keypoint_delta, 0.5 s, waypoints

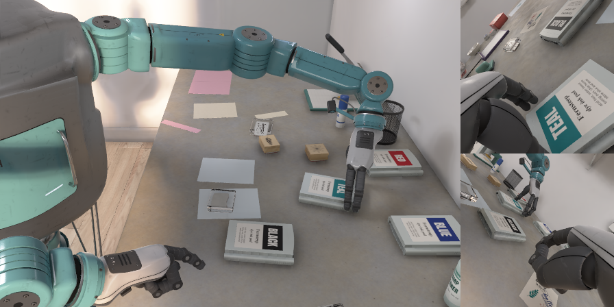R -93 496 388, 30 94 16, 83 -34 45, 0, tips 33 78 95, 29 110 121, 5 40 64. L 265 550 708, 0 100 -2, 27 2 96, 96, tips 15 9 124, 21 -103 125, 4 -103 125. Camera 575, 0 54 84, 100 0 0

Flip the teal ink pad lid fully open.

R500500500t500500500i500499500m500500500 L500500500497500489503500512t500494501i500508501m500508500
